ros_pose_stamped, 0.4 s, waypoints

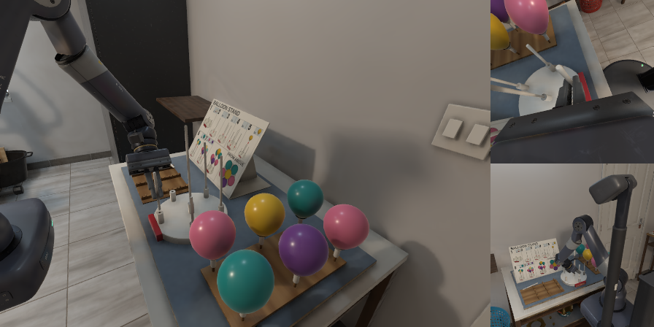R 423 23 969, -2 -71 -71, -100 3 0, 6. Base. Camera 321 -549 1340, 50 74 -45, 84 -54 5
pose: {position: {x: 0.4228, y: 0.0227, z: 0.9686}, orientation: {x: 0.643, y: -0.663, z: 0.267, w: 0.275}}
gripper: {position: 0.0056}
base: {forward: 0.0000, left: 0.0000, turn_left: 0.000}

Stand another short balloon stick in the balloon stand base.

pose: {position: {x: 0.4218, y: 0.0203, z: 0.9612}, orientation: {x: 0.643, y: -0.664, z: 0.267, w: 0.272}}
gripper: {position: 0.0000}
base: {forward: 0.0002, left: 0.0000, turn_left: 0.001}
